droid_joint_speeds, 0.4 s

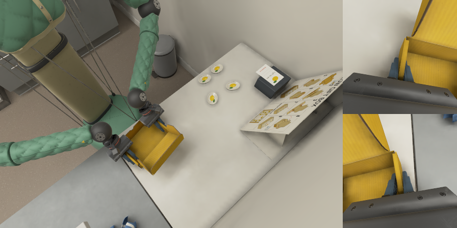R joints 9 36 -51 108 -8 -64 67, 622 -163 32, 65 -3 -76, -8 -100 -2, 15. L joints 21 29 -65 103 -3 -67 65, 639 43 27, 61 -4 -79, -7 -100 -1, 9. Torso joints 945. Base. Camera 961 -180 967, -32 30 -90, 81 58 -10

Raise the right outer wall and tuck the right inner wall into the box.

[0.04, 0.04, -0.01, 0.10, 0.06, -0.06, -0.03, 0.92, -0.01, 0.01, 0.00, 0.01, -0.01, 0.00, 0.01, 0.93, 0.003, 0.000, 0.000, 0.000]
